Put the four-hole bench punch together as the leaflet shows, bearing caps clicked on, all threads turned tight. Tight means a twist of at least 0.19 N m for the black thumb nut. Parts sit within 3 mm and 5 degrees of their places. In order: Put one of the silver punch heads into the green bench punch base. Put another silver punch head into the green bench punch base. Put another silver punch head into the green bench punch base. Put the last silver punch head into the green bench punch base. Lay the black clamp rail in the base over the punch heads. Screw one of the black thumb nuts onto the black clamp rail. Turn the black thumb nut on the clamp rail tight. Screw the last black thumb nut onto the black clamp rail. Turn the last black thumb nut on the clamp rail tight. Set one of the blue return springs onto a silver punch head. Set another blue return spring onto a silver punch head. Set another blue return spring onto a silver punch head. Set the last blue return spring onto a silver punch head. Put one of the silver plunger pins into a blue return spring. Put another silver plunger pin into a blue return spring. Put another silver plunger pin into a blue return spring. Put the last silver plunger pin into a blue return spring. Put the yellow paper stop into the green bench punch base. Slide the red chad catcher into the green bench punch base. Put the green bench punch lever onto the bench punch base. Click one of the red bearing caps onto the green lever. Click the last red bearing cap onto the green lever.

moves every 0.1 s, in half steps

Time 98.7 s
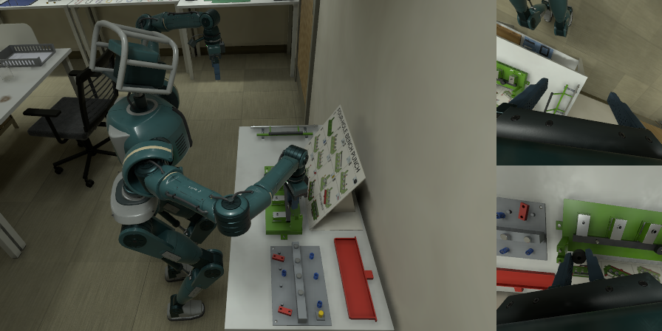C542 R526723446500600500462500592024e481663385 L457664578500600501482499598110e389625607

R492534546501432498500
R493538542501438498500
R495532530500456500500
R497524516500476500500
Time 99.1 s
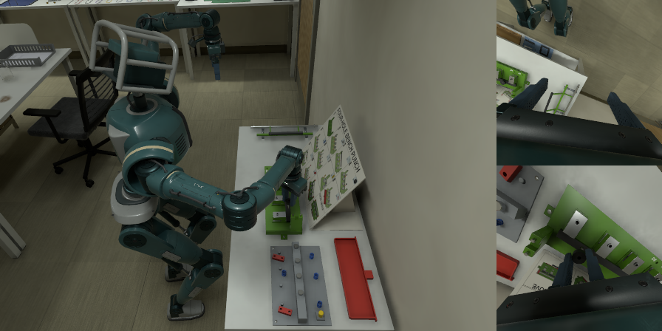C542 R525730454501600500426500567024e485666391 L457664578500600501482499598110e389625607

R499514507500488500500
R499508504
R499506502
R500504500500500500500
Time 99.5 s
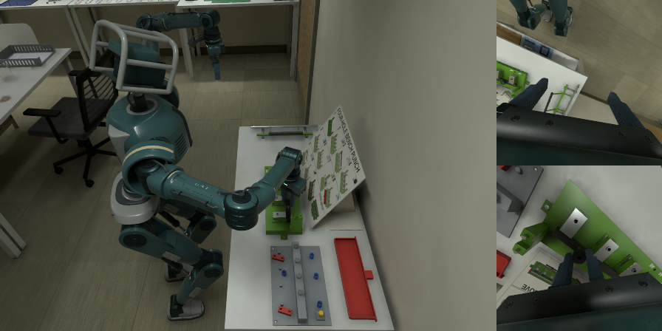C542 R524733456501600500422500563024e485667392 L457664579500600501482499598110e389625607

hold
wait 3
R500502500
R500506500
R500510500
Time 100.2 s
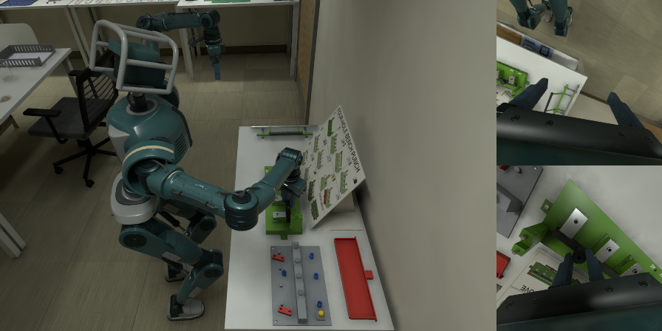C542 R524734456501600500422500563024e485667392 L457664578500600501482499598110e389625607

R501510498
R501510498
R500510500
R500510500
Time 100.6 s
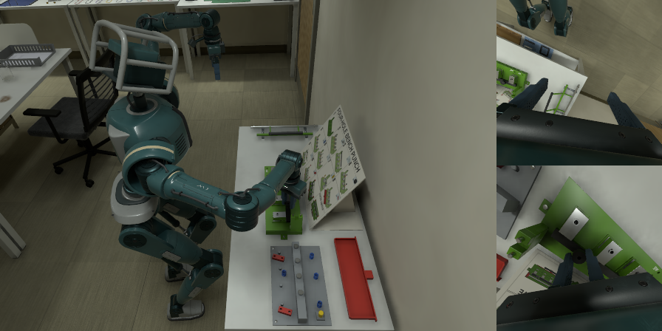C542 R525736455500600500422500563024e486668392 L457664578500600501482499598110e389625607

R500508500
hold
hold
R500500500500548500500
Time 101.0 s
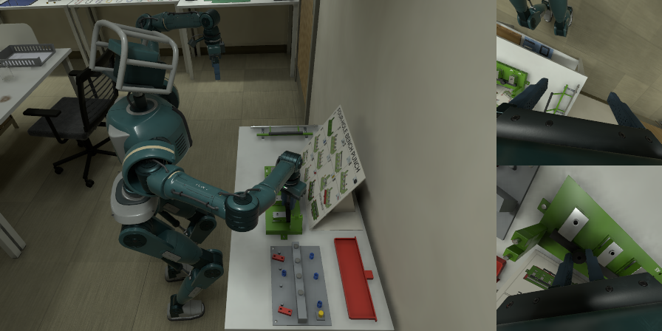C542 R525737456500600500422500563024e486668392 L457664579500600501482499598110e389625607

R500500500500598500500
R500500500500616500500e500496500
R500500500500616500500
R500500500500616500500
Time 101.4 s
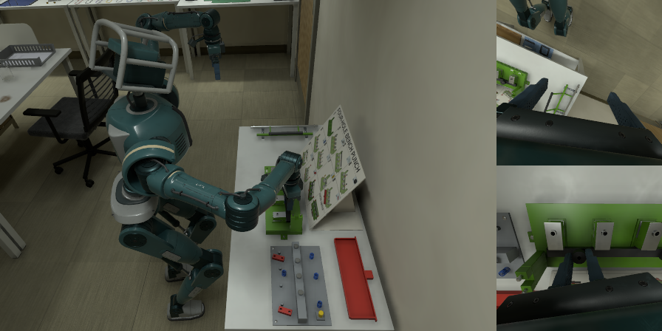C542 R525737456501600500490500600024e486668392 L457664579500600501482499598110e389624607

R500500500500616500500
R500500500500618500500e502494501 Le500502500
R500500500500618500500
R500500500500618500500
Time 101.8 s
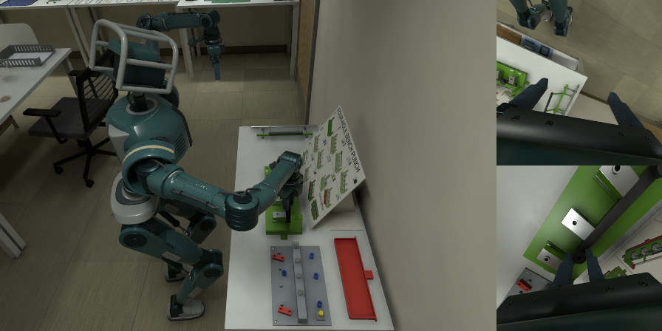C542 R525737455501600500571499571024e486668392 L457664578500600501482499598110e389624608

R500500500500616500500
R500500500500618500500
R500500500500618500500e500498500
R500500500500616500500
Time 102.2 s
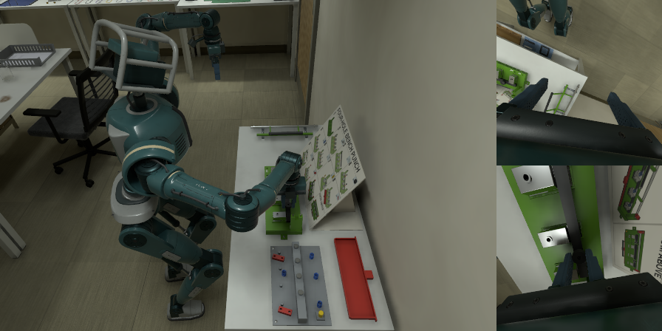C542 R524737455500600500600500490024e486668392 L457664578500600501482499598110e389624608

R500500500500616500500
R500500500500618500500e502494504
R500500500500618500500
R502500501500618500500
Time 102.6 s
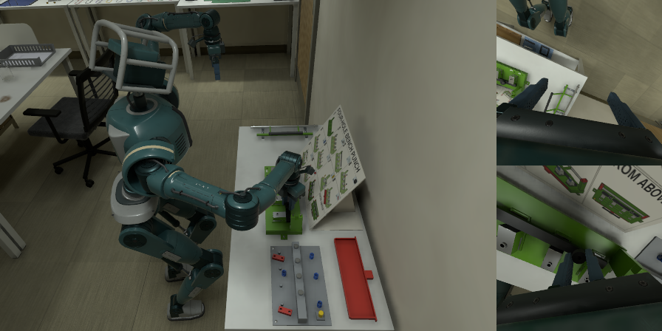C542 R524737455500600500556500417024e486667392 L457664579500600501482499598110e389625607

R502500501500618500500
R502500501500618500500
R501500498500616500500
R501500498500618500500e500496500
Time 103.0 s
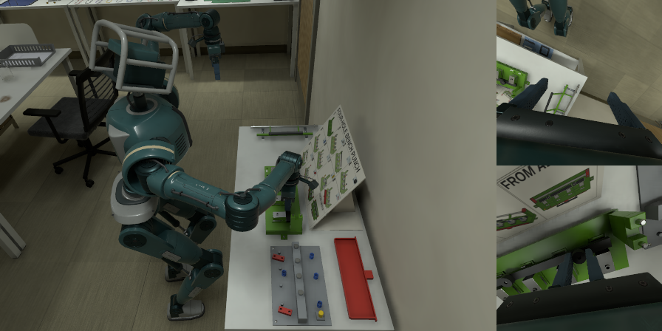C542 R524737456500600500472500404024e486668392 L457664578500600501482499598110e389625607

R501500498500618500500
R501500498500616500500
R501500498500618500500
R501500498498618499500e502494501 Le500502500
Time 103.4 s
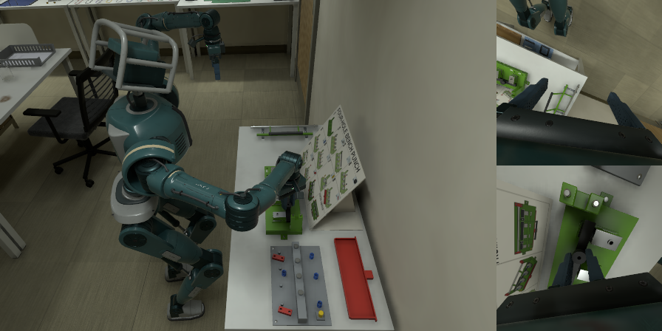C542 R524737456500600501408500461024e486668392 L457664579500600501482499598110e389624608

R501500498498610499500
R501500498500568500500
R501500498500524500500
hold
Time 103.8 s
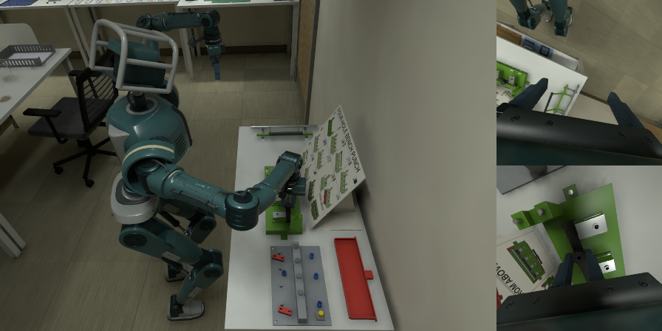C542 R524737456500600500401500513024e486667392 L457664579500600501482499598110e390624608

hold
R501500498500500500510
R501500498500500500506
hold
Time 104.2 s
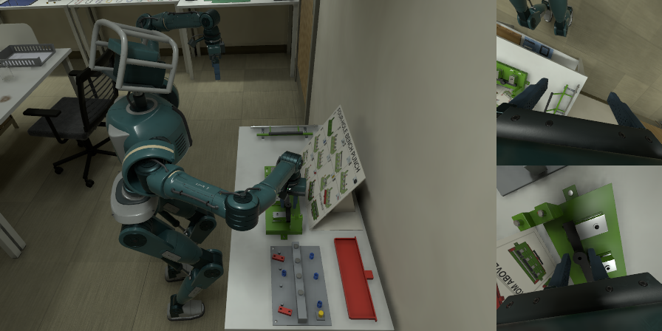C542 R525737455500600500401500514030e486667392 L457664578500600501482499598110e390624608

hold
R499500502500492500500
R500500500500450500500
R500500500498408499500
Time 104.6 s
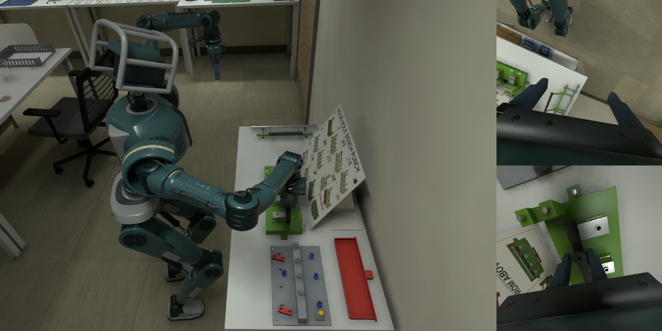C542 R525737455500600500400500498030e486668392 L457664578500600501482499598110e390624608

R500500500498388499500
R498500499500386500500e498494499
R498500499500384500500
R500498500500386500500
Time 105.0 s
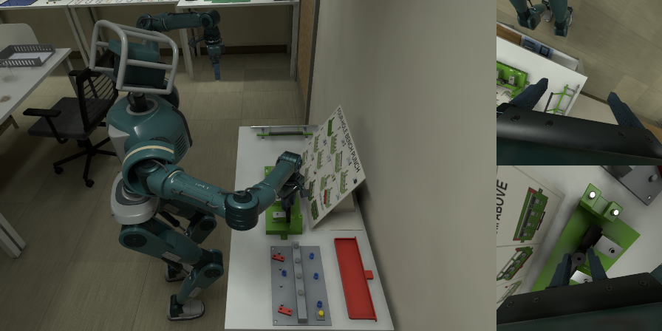C542 R525737455501600500435501424030e486667392 L457664578500600501482499598110e390625607

R500500500499384502500
R500502500500384500500
R500500500500384500500
R500500500500384500500e500496500
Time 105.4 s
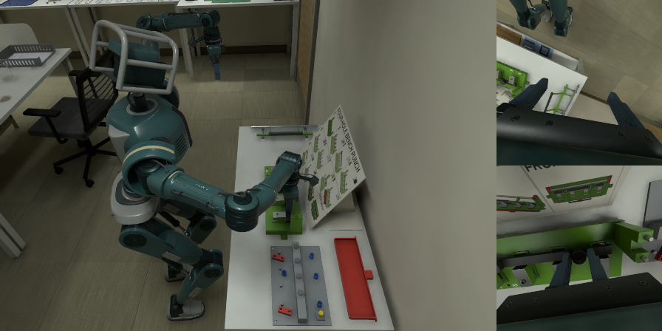C542 R524737455501600500517500401030e486668392 L457664578500600501482499598110e389625607

R500500500500386500500
R500500500500386500500
R500500500500384500500
R500500500500384500500
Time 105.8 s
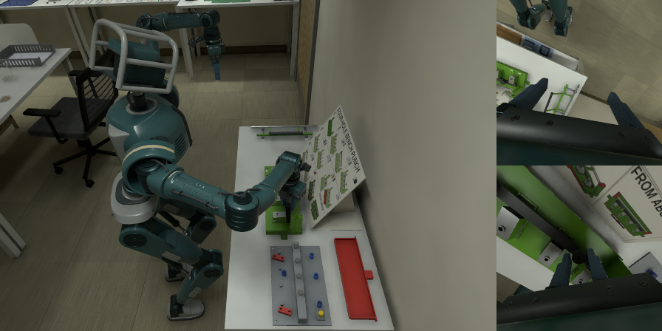C542 R525737455501600500586499449030e486668392 L457664579500600501482499598110e390624608

R500500500499384502500e502494504
R500500500499384502500
R500500500500384500500
R500500500500386500500
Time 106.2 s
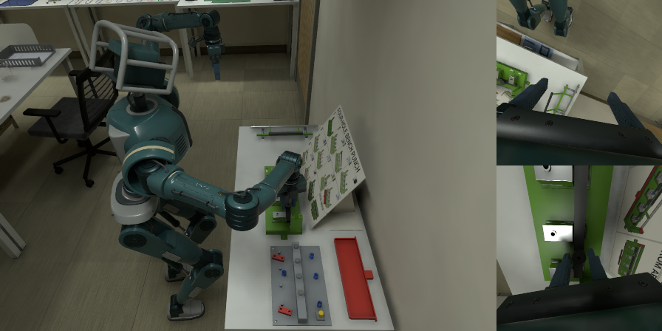C542 R524737455501600500594499533030e486668392 L457664579500600501482499598110e390625607

R500500500500384500500
R500500500500384500500
R500500500499384502500e500498500
R501500498499386502500
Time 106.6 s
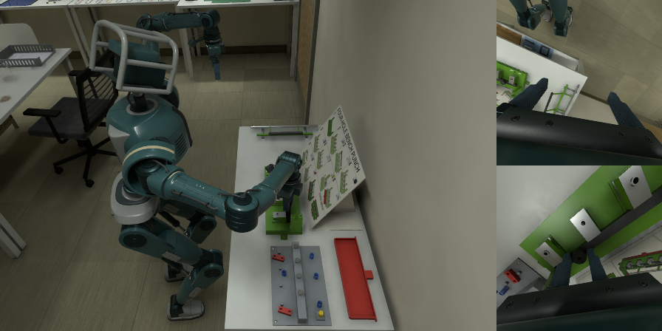C542 R524737455501600500535500594030e486668392 L457664578500600501482499598110e389625607

R500500500500384500500
R500500500500384500500e498494499
R500500500500386500500
R500500500499394502483
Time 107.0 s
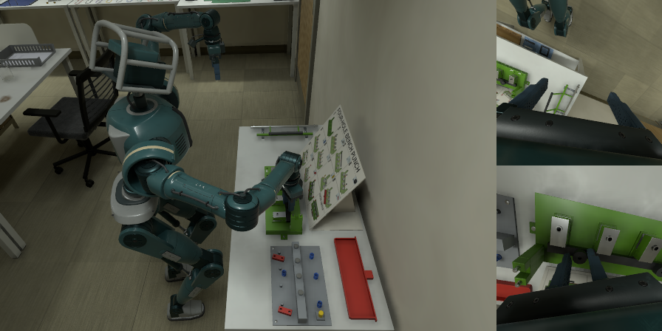C542 R525737455501600500451500587030e486668392 L457664578500600501482499598110e390625607

R500500500499432502500
R500500500500476500500
hold
R501500498500508500500
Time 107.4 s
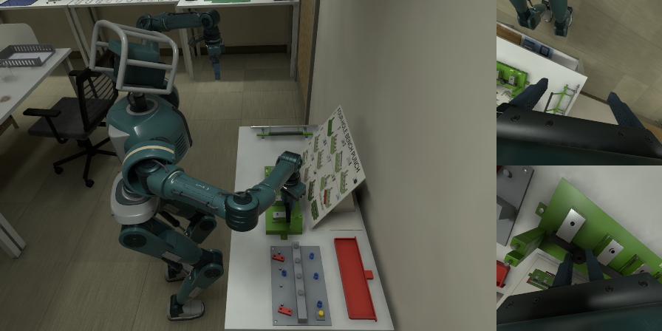C542 R524737455500600500427500569024e486668392 L457664579500600501482499598110e389625607

R501500498500550500500
R501500498500594500500
R501500498500614500500
R501500498500618500500e500496500
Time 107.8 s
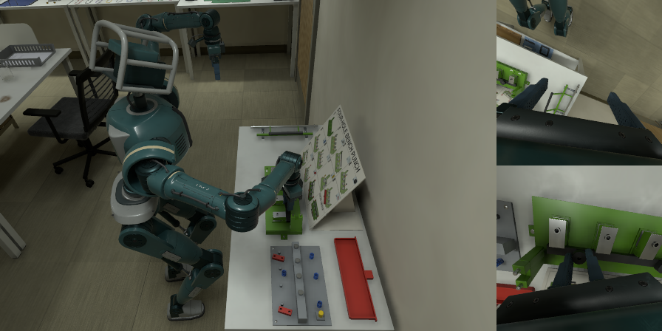C542 R524737455500600500476500597024e486669392 L457664579500600501482499598110e389625607

R501500498500618500500
R501500498498618499500
R501500498498620499500
R501500498500618500500e498494499
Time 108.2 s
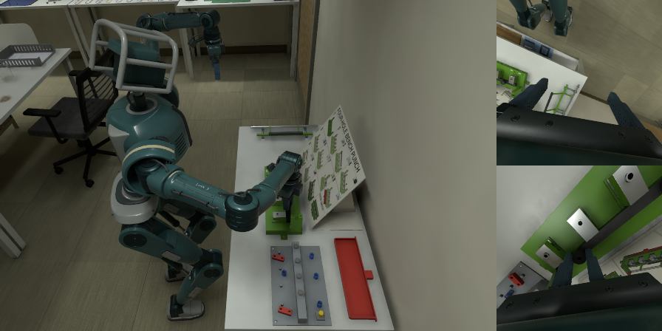C542 R524737456500600500560500580024e486669392 L457664579500600501482499598110e390624608

R501500498500618500500
R501500498498618499500
R501500498498618499500
R501500498498618499500
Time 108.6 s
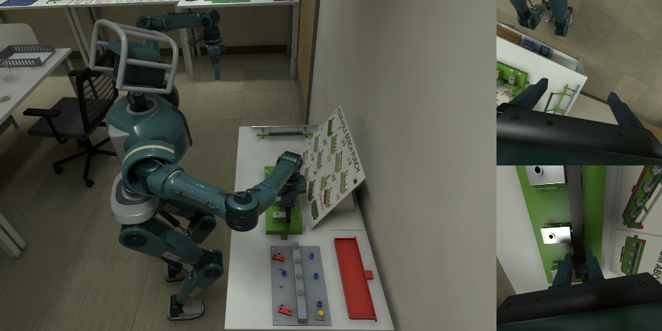C542 R524737456500600500600500503024e486668392 L457664579500600501482499598110e390625608

R501500498498616499500e498492499
R501500498500616500500
R501500498500616500500
R501500498498618499500
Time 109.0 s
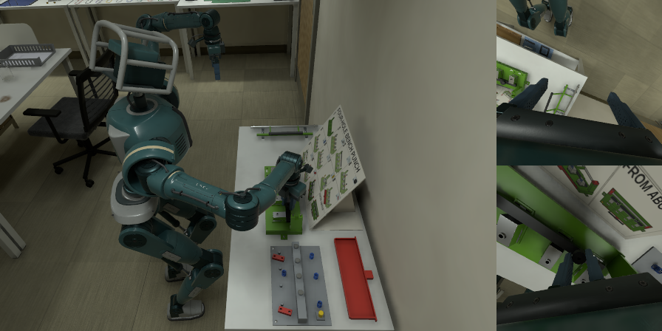C542 R524737456500600500567500425024e486668392 L457664579500600501482499598110e389625607

R501500498498618499500
R501500498500618500500e500496500
R501500498500618500500
R501500498498616499500
